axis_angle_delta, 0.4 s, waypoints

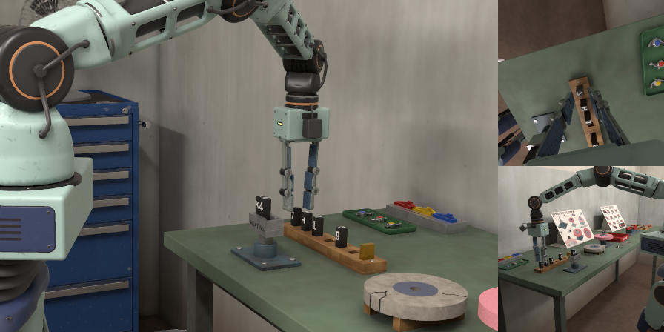R 459 495 924, 0 -1 -100, 91 41 0, 34. Base. Camera 257 -1061 1287, 6 98 -19, 100 -6 3

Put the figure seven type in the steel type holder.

position: -0.1 0.0 -1.4
